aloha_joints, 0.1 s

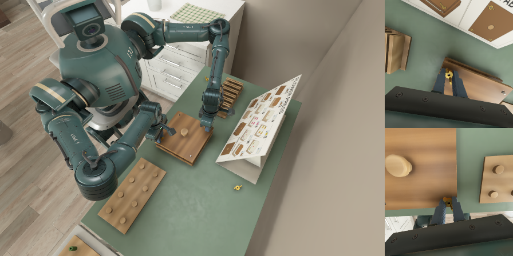R joints 98 23 -110 131 -95 72 -82, 274 -53 913, 0 0 -100, 17 -99 0, 16. L joints 94 32 -106 104 90 -76 81, 434 106 912, 0 0 -100, 16 -99 0, 17. Torso joints 404. Base. Camera 616 -337 1680, -27 45 -85, 86 50 -1
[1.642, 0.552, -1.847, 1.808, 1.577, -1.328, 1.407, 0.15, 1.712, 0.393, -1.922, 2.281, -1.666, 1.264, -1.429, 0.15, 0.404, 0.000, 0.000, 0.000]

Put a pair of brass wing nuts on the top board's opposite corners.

[1.632, 0.549, -1.840, 1.804, 1.567, -1.333, 0.920, 0.10, 1.696, 0.397, -1.914, 2.278, -1.675, 1.276, -0.940, 0.09, 0.405, 0.000, 0.000, 0.000]
